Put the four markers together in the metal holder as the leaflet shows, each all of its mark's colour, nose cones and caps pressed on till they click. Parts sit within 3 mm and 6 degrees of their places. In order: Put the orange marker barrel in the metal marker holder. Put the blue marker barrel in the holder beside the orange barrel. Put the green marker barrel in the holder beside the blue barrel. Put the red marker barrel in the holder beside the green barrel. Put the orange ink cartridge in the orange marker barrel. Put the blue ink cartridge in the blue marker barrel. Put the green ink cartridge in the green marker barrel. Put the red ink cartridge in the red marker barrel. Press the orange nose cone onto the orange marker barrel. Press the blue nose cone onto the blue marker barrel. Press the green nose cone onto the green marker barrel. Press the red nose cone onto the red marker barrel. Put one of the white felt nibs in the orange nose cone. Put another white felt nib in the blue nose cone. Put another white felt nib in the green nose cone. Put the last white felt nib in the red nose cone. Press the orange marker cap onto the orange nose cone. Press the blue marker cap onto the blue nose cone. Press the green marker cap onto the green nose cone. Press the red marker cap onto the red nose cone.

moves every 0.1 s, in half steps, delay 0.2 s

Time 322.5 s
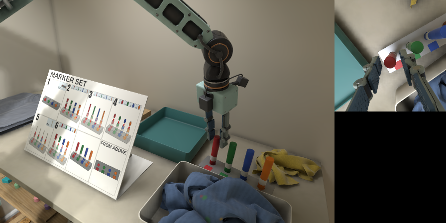C526 R544585390521596516561500421037e453475364

R498406474
R498418464
R499434458
R500456462
R499472472
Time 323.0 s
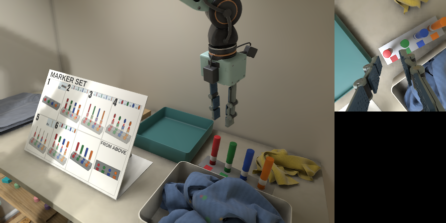C526 R544563384521596516561500421037e446465359

R500486486
hold
hold
hold
hold
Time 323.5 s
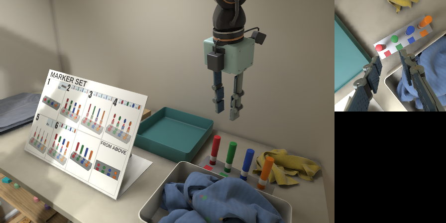C526 R544557379521596516561500421037e446463356

hold
hold
hold
hold
hold
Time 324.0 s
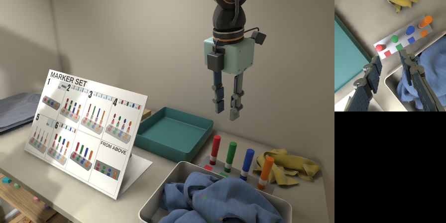C526 R544557379521596516561500421037e446463356

hold
hold
